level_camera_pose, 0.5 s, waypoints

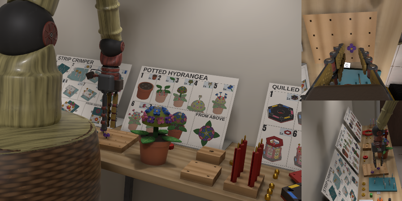R -130 336 1212, 0 100 -1, -32 -1 -95, 33. Base. Camera 412, 2 19 98, 100 -8 0
R468584553500600499468499405033 B500500500

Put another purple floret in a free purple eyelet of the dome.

R468590553500600499468499405034
